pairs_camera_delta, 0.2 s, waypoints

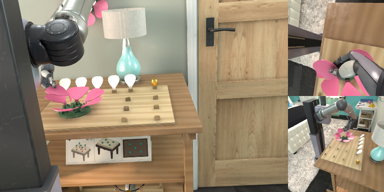R -332 -31 1037, 63 54 -55, -36 84 41, 0, tips 13 33 104, 18 46 106, 3 44 105, -11 41 103. Base. Camera 1237, -7 -93 -35

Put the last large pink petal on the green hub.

position x=-31 y=+9 z=+7 rotation rx=-1.3 ry=-11.8 rz=-3.3 grip=+1 thumb thumb_x=-1 thumb_y=+8 thumb_z=-3 index index_x=+0 index_y=-6 index_z=-2 middle middle_x=+0 middle_y=-1 middle_z=+0 ring ring_x=+0 ring_y=-1 ring_z=-1
